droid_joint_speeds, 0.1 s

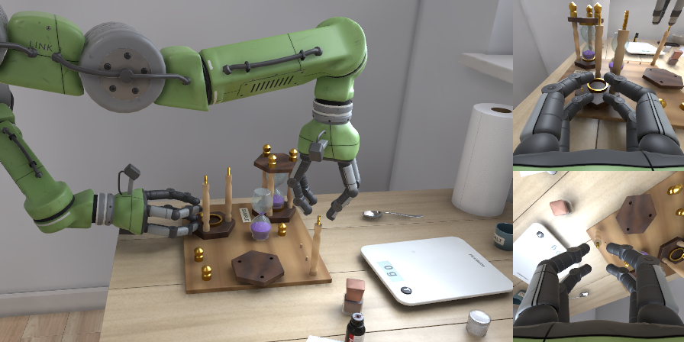R joints -13 40 23 35 138 122 1, 647 -66 139, 0 0 -100, -87 49 0, 23, tips 18 -20 147, 18 19 146, -18 20 146, -18 -20 147. L joints -51 -37 30 73 67 66 5, 438 85 49, 98 11 -17, 11 -99 1, 13, tips 18 15 146, 18 -15 146, -18 -15 147, -18 15 147. Torso joints 717. Base. Camera 414 -733 506, 16 90 -41, 99 -16 4

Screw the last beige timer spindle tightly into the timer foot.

[0.00, 0.02, -0.07, 0.00, 0.05, -0.08, 0.05, 0.82, 0.000, 0.000, 0.000, 0.000, 0.000, 0.000, 0.000, 0.000, 0.000, 0.000, 0.000, 0.000, 0.00, 0.00, 0.00, 0.00, 0.00, 0.00, 0.00, 0.89, 0.000, 0.000, 0.000, 0.000, 0.000, 0.000, 0.000, 0.000, 0.000, 0.000, 0.000, 0.000, 0.000, 0.000, 0.000, 0.00]
